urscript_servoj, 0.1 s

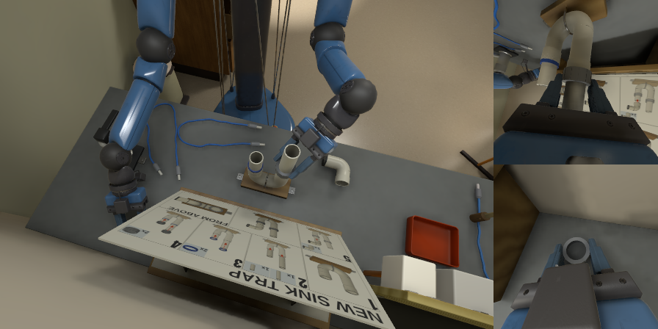R joints 21 31 50 31 -38 -42, 739 -397 25, 77 4 -64, 5 -100 0, 49. L joints -5 20 98 37 -83 -44, 627 39 185, 42 -64 -65, 83 56 0, 49. Torso joints 732. Base. Camera 850 -79 767, -37 3 -93, 6 100 0
servoj([0.3720, 0.5363, 0.8802, 0.5365, -0.6607, -0.7247]) # right
rq_move(122) # right
servoj([-0.0795, 0.3404, 1.7078, 0.6477, -1.4493, -0.7763]) # left
rq_move(122) # left
set_torso([0.732])
set_base([0.000, 0.000, 0.0000])

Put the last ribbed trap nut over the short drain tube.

servoj([0.3731, 0.5399, 0.8725, 0.5406, -0.6585, -0.7293]) # right
rq_move(143) # right
servoj([-0.0287, 0.4797, 1.4827, 0.8288, -1.6312, -1.1005]) # left
rq_move(143) # left
